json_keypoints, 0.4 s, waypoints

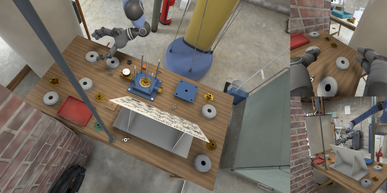R 973 -339 164, 60 -69 -41, -70 -70 16, 111, tips 0 -68 177, 15 66 178, -15 66 178. Base. Camera 1378 186 900, -37 -19 -91, -55 83 6
{"arm": {"points": [901.2, -256.1, 213.2, 1018.8, -293.0, 154.0, 927.4, -384.8, 174.9], "thumb": [0.0, -67.6, 176.8], "index": [15.2, 66.3, 178.3], "middle": [-15.2, 65.9, 177.7]}, "base": [0.0, 0.0, 0.000]}

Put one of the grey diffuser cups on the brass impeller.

{"arm": {"points": [910.3, -334.6, 113.8, 1027.5, -379.4, 59.1, 926.8, -463.6, 70.9], "thumb": [0.0, -68.4, 176.6], "index": [15.2, 66.7, 178.2], "middle": [-15.2, 66.2, 177.7]}}
